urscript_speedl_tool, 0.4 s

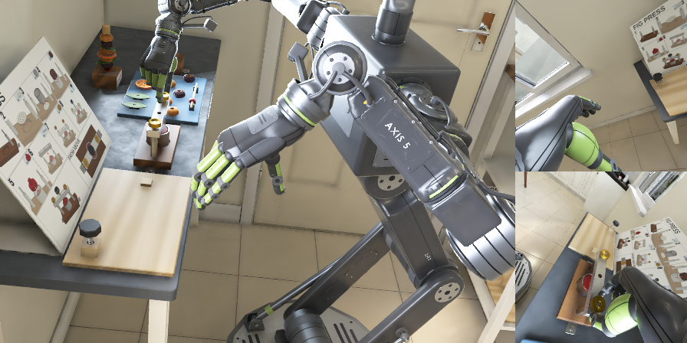R -152 687 1318, 1 100 1, -22 2 -97, 16, tips 16 26 124, 14 69 125, 7 45 62, -10 43 56, -22 42 51. L 35 481 662, 0 100 0, 97 0 26, 96, tips 15 12 123, 21 -106 124, 4 -106 125, -13 -107 122, -28 -104 102. Base. Camera 806, 7 56 83, 99 -13 0

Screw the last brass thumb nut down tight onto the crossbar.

speedl(in_tool([-0.001, -0.001, -0.003, 0.03, -0.01, -1.99]), a=5) # right
rq_move(197) # right
set_thumb([0.000, -0.007, 0.000]) # right
set_index([0.000, 0.008, 0.001]) # right
set_middle([0.000, -0.001, 0.008]) # right
set_ring([0.001, -0.001, 0.006]) # right
set_little([0.000, -0.002, 0.005]) # right
speedl(in_tool([0.000, -0.001, 0.000, 0.00, 0.00, 0.00]), a=5) # left
rq_move(0) # left
set_thumb([0.000, 0.000, 0.000]) # left
set_index([0.000, 0.000, 0.000]) # left
set_middle([0.000, 0.000, 0.000]) # left
set_ring([0.000, 0.000, 0.000]) # left
set_little([0.000, 0.000, 0.000]) # left
set_base([0.000, 0.000, 0.000])
